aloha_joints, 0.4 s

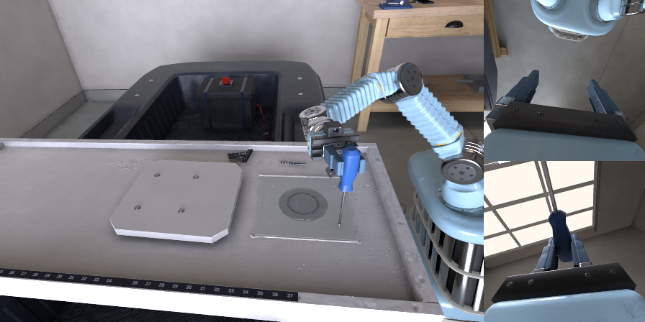R joints -63 -23 -105 77 -109 -60 75, 451 -643 945, 97 20 17, -20 98 1, 28. L joints -69 22 -18 59 -6 115 49, 311 -32 962, 0 0 -100, 0 100 0, 94. Torso joints 241. Camera 925 -758 1298, -80 -14 -59, -13 99 -7
[-1.201, 0.382, -0.322, 1.035, -0.110, 2.013, 0.851, 1.00, -1.101, -0.393, -1.838, 1.347, -1.909, -1.041, 1.301, 0.30, 0.241]

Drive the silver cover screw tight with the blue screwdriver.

[-1.201, 0.385, -0.322, 1.033, -0.110, 2.014, 0.850, 1.00, -0.843, -0.364, -1.583, 1.533, -1.760, -0.830, 1.123, 0.00, 0.241]
